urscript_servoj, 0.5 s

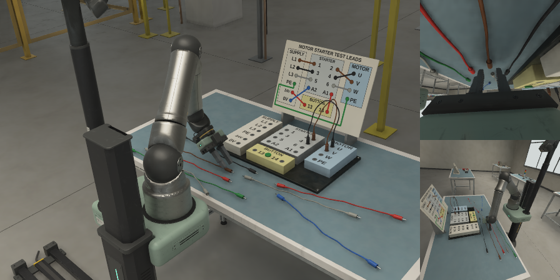R joints -28 46 9 112 -47 64 -17, 423 121 875, 1 -70 -71, 100 2 -1, 26. Torso joints 565. Base. Camera -710 -1002 1888, 60 63 -49, 70 -71 -7
servoj([-0.4947, 0.8073, 0.1633, 1.9497, -0.8258, 1.1122, -0.2980])
rq_move(196)
set_torso([0.565])
set_base([0.000, 0.000, 0.0000])

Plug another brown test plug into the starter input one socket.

servoj([-0.5025, 0.8477, 0.1503, 1.9444, -0.8471, 1.0858, -0.2703])
